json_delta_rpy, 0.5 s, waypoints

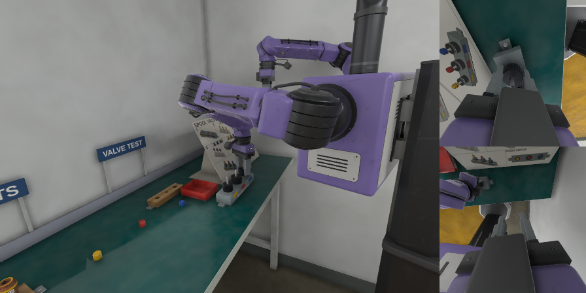R 460 -181 348, 0 0 -100, 39 -92 0, 31. L 456 -6 58, 0 0 -100, -98 19 0, 40. Base. Camera -122 651 419, 71 -65 -27, -68 -73 -5

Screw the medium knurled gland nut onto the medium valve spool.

{"right": {"position": {"x": -0.9, "y": 0.3, "z": 0.8}, "rotation": {"roll": -0.2, "pitch": 0.1, "yaw": -0.2}}, "left": {"position": {"x": 1.1, "y": 1.2, "z": -1.5}, "rotation": {"roll": 0.0, "pitch": 0.0, "yaw": -71.6}, "grip": 0.31}}
